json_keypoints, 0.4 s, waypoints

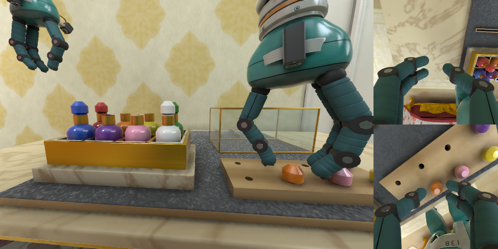R 341 -109 857, -5 -9 -99, -49 -86 10, 31, tips 0 -24 146, 12 24 147, -12 24 147. L 465 373 1021, 1 -1 -100, 0 -100 1, 22, tips 0 20 145, 12 -19 146, -12 -19 147. Base. Head 5 8. Camera 182 8 918, 99 9 -14, 9 -100 0
{"right": {"points": [347.0, -97.9, 976.7, 353.7, -86.7, 854.8, 328.6, -130.6, 859.9], "thumb": [0.0, -23.8, 145.5], "index": [11.5, 24.3, 146.9], "middle": [-11.5, 24.0, 147.0]}, "left": {"points": [464.6, 373.7, 1140.9, 465.2, 351.9, 1021.0, 465.4, 393.9, 1020.7], "thumb": [0.0, 20.0, 145.4], "index": [11.5, -19.0, 146.4], "middle": [-11.5, -19.2, 146.8]}, "base": [0.0, 0.0, 0.000], "head": [0.087, 0.140]}

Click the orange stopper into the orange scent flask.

{"right": {"points": [346.0, -97.8, 964.9, 349.1, -93.1, 843.7, 331.6, -123.8, 847.3], "thumb": [0.0, -15.9, 145.5], "index": [11.5, 16.3, 146.8], "middle": [-11.5, 14.5, 147.0]}, "left": {"points": [464.1, 372.2, 1140.5, 464.7, 351.3, 1020.5, 465.2, 392.9, 1020.5], "thumb": [0.0, 19.2, 145.3], "index": [11.5, -19.5, 146.3], "middle": [-11.5, -19.3, 146.8]}, "base": [0.0, -0.1, 0.000], "head": [0.086, 0.139]}
